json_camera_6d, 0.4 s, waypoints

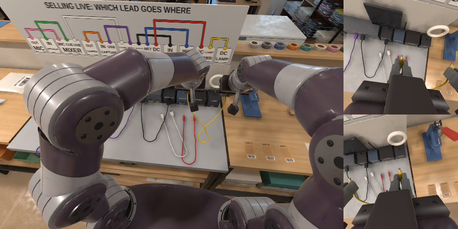R 210 -84 590, 5 10 99, 100 8 -6, 10. L 64 -96 600, 5 10 99, 99 8 -6, 10. Base. Camera 652, 0 -62 -79
{"right": {"position": [0.210, -0.084, 0.590], "rotation": [0.085, -0.991, 0.098, 0.995, 0.080, -0.057], "gripper": 0.010}, "left": {"position": [0.064, -0.096, 0.600], "rotation": [0.088, -0.991, 0.098, 0.995, 0.082, -0.060], "gripper": 0.010}, "base": [0.000, 0.000, 0.000]}

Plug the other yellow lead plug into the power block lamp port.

{"right": {"position": [0.217, -0.039, 0.734], "rotation": [0.092, -0.959, 0.269, 0.995, 0.078, -0.061], "gripper": 0.000}, "left": {"position": [0.070, -0.050, 0.736], "rotation": [0.095, -0.960, 0.263, 0.994, 0.080, -0.069], "gripper": 0.000}, "base": [0.000, 0.000, 0.000]}
